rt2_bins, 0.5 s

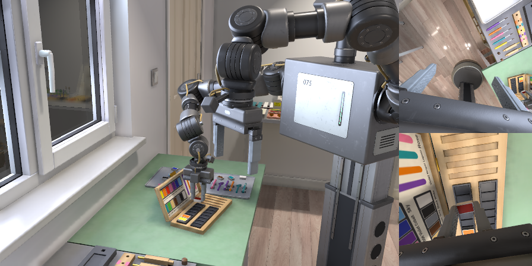R 339 -377 70, 0 0 -100, -60 80 0, 30. L 598 177 457, 0 0 -100, 0 -100 0, 110. Base. Camera 1089 809 756, -51 -81 -29, -85 53 2

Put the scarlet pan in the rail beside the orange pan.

0 170 149 115 127 128 112 192 128 128 128 128 128 128 0 128 128 128
